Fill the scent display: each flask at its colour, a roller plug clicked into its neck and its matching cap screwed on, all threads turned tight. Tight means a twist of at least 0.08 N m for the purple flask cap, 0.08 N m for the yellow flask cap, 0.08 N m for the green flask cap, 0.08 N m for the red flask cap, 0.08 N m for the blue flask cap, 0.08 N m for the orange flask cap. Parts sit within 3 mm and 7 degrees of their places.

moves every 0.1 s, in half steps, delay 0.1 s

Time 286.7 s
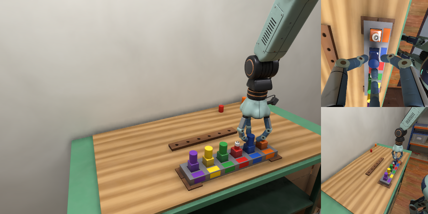C524 R580600404500600500487500401031t500477647i520512647m479512646e585467354

R500500500500528500500t500506500i495497500m504498501
R500502500500550500500t500501500i499500500m504497500
R500502500500570500500m505497499
R501502498500590500500t500506497i493496497m506496497
R500502500499604502500t500515493i482490491m515491492
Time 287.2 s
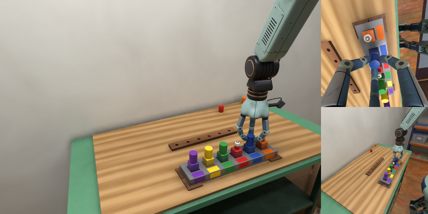C524 R581600404500600500445501416024t500480647i518510647m483510647e585467354

R500502500499612502500t500523488i474485483m523487485
R500502500500612500500t500523488i472484481m525485483
R500502500502612501500
R500500500501612502500
R500500500499614502500i474483482
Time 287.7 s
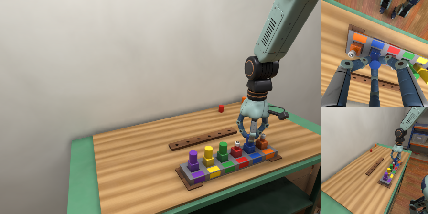C524 R581600404500600501400500505020t500483646i516510646m484509646e585467354

R500502500499612502500
R498502499500612500500
R500500500500612500500
R500500500501612502500
R500500500501612502500
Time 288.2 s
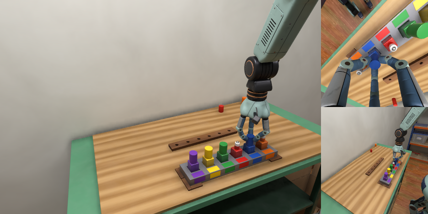C524 R581601404500600500455500589020t500483646i516510647m484509646e585467354

R500500500499612502500
R500500500499612502500
R500500500500612500500
R500500500500612500500
R500500500502612501500
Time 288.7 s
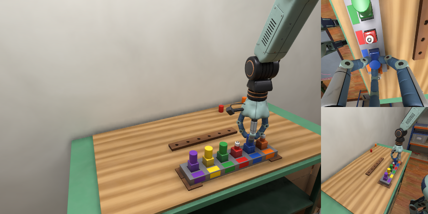C524 R581601404500600500556500583020t500483646i516510647m484509646e585467354

R501500498501612502500
R501500498501612502500
R500500500500612500500
R500500500500612500500
R500500500499612502500
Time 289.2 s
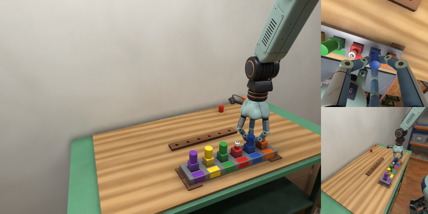C524 R581601404500600500600500492020t500483646i516509647m484509646e585467354

R500500500499612502500
R500500500500612500500i474482481
R500500500500612500500
R501500498502604501500
R501500498502568501500
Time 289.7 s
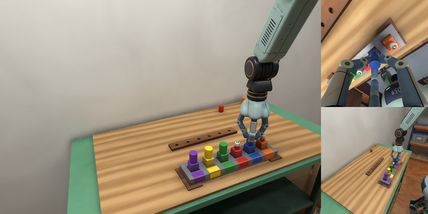C524 R581601404500600500544500410020t500483646i516509646m485510646e585467354

hold
Rt500519490i477484484m522487486
Rt500516493i481486488m517490490
Rt500512495i485489492m513492493
R500500500498496499500t500504498i495496498m505497498
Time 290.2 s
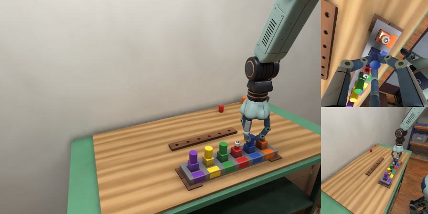C524 R581601404500600501525501403020t500483647i517509647m485510646e585467354

R500500500498486499500t500499500i501501500m499501500
R500500500500462500500t500497500i502502500m497502500
R500498500500434500500t500496500i504502500m496503500
R501498498498408499500t500494499i505503499m495503499
R500500500498394499500m496502500
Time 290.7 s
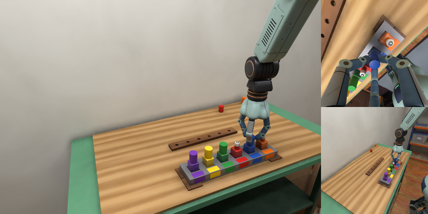C524 R581600404500600500559500419028t500478647i520511647m481512646e585467354

R500500500498386499500t500497500i502501500
R500500500500384500500
R500500500500384500500
R500500500500384500500
R500500500498384499500
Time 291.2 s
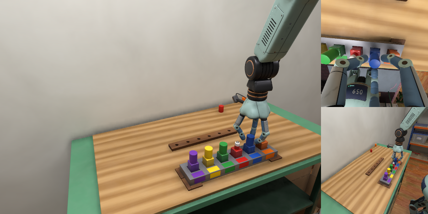C524 R581600404500600500599500513036t500474647i522513647m478513646e585467354

R500500500498382499500
R500500500500384500500
R500500500500384500500
R500500500500384500500
R500500500500384500500
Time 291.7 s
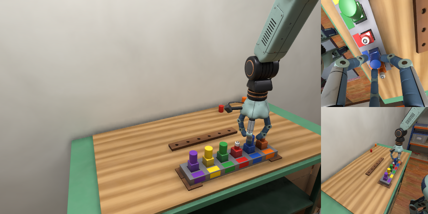C524 R581600404500600500534500594036t500474647i522513647m478513646e585467354

R500500500500382500500
R500500500498382499500
R500500500498384499500
R500500500500384500500
R500500500500384500500
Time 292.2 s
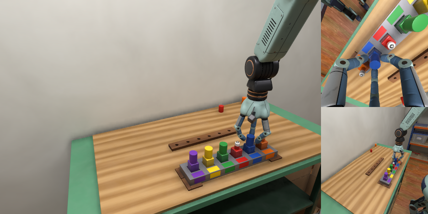C524 R581600404500600499432500573036t500474647i522513647m478513646e585467354

R500500500500384500500
R500500500500382500500
R500500500500392500500
R500500500500432500500
hold
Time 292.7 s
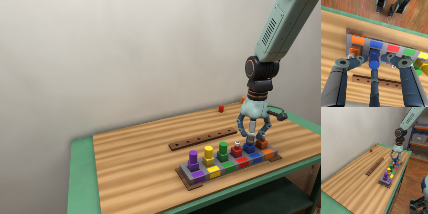C524 R581600404500600499402499480036t500474647i522513647m478513646e585467354

hold
R500500500500500500500
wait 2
R500500500501504498500t500506500i495497500m504498500
R500500500502510499500
R500500500502518501500t500506500i495497500m504498500
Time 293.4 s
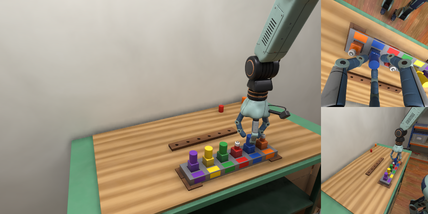C524 R581600404500600500403500478031t500477647i520512647m479512646e585467354

R500500500500528500500t500506500i495497500m504497500
R500502500500548500500t500501500i495497500m501499500
R500502500500570500500t500502499i498499499
R500502500500592500500t500509496i489495494m510493495
R500502500499606502500t500518491i481490488m521487488
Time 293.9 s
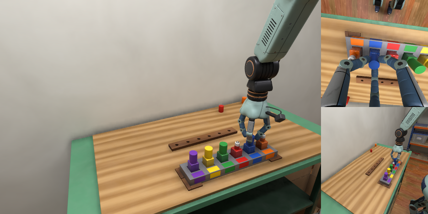C524 R581601404500600500403500523024t500481647i516508647m481512647e585467354

R500502500501614502500t500522488i474486482m527483482
R502500501502616501500i475487483
R500500500500614500500t500520489
R500500500499614502500m525483483
R500500500499614502500
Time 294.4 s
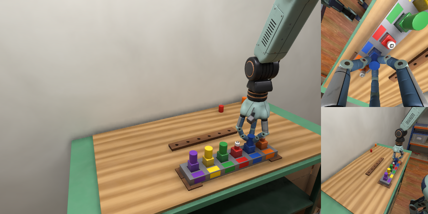C524 R581601404500600500471500596020t500483646i515508646m483511646e585467355

R500502500500614500500
R500502500500614500500
R501500498502616501500
R502500499502616501500
R501502498500612500500
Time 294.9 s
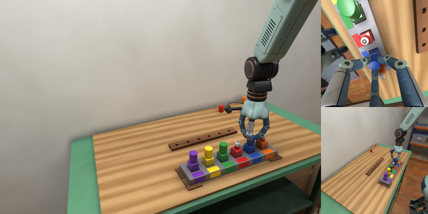C524 R581601404500600500571500571020t500483646i515508646m483511646e585467354

R500502500499604502500i475489484m525482482
R500500500500596500500
R501500498500590500500
R501502498500592500500i473490484m523481483
R501500498500592500500
